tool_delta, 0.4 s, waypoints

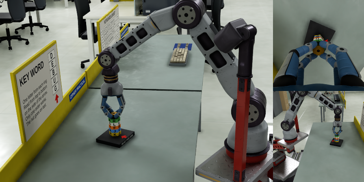R -131 759 1626, 1 100 0, 99 -1 -11, 4, tips 19 -10 145, 18 10 145, -18 10 144, -18 -10 145. Base. Camera 883, -2 38 93, 100 5 0

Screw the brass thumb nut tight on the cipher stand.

R500500500500500492502t500499500i500501500m500501500r500499500 B500500500
